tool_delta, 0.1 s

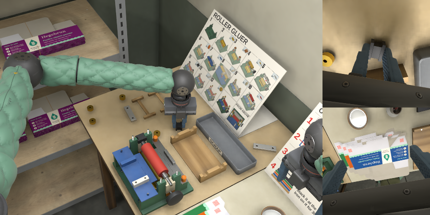R 335 800 476, 0 100 0, 49 0 -87, 110. L 79 1082 941, 0 100 0, 100 0 3, 24. Base. Camera 1103, 1 73 69, 100 -1 0

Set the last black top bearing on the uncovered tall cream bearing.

R500500500 L499500488500500502476 B500500500
